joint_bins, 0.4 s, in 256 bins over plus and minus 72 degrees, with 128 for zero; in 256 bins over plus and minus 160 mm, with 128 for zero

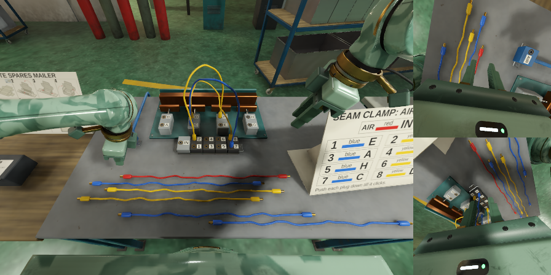R joints 94 62 -74 123 134 -108 31, 400 -223 301, 11 22 -97, -92 40 -1, 27. L joints 87 50 -97 119 118 -124 30, 384 270 144, -3 32 -95, 99 11 1, 27. Torso joints 393. Base. Head 0 52. Camera 123 0 574, 62 0 -78, 0 -100 0

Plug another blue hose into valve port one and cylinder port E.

135 99 98 131 132 105 158 63 133 120 94 127 127 103 152 130 128 128 128 128 128 128
